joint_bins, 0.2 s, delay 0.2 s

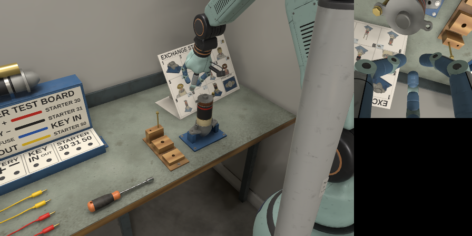R joints 5 19 109 0 27 -82, 536 -48 248, 33 -4 -94, 20 98 3, 23, tips 0 -20 146, 17 10 146, -17 10 146. Torso joints 305. Base. Camera -173 501 744, 67 -45 -59, -56 -83 -1

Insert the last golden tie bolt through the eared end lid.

115 145 107 125 141 161 42 128 128 128 128 128 128 128 128 128 128 128 128 128
